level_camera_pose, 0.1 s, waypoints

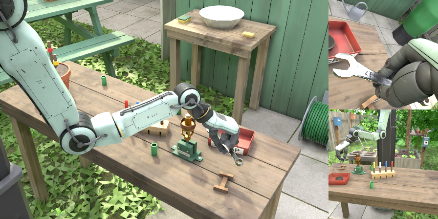R 192 794 932, 4 100 -5, 99 -4 13, 0, tips 21 54 147, 31 65 150, 8 61 149, -14 52 67. Camera 911, -1 56 83, 100 1 0
R548699483504600495599496513000t500500500i500500500m500500500r500500500

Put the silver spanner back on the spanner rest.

R549709476503600493596496473000t500510496i498493497m499493496
